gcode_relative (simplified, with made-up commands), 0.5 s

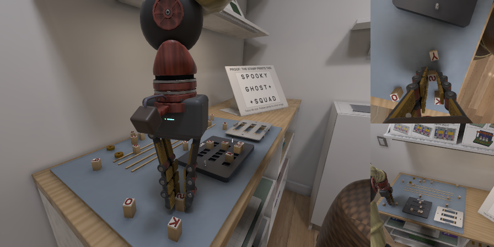R 298 415 43, 0 -1 -100, -76 -65 0, 18. Camera 68 533 261, 83 -47 -31, -50 -86 -3

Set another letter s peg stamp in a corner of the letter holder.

G91 G1 X1.5 Y-1.7 Z13.4 A0.0 B0.0 C0.0 S12.5
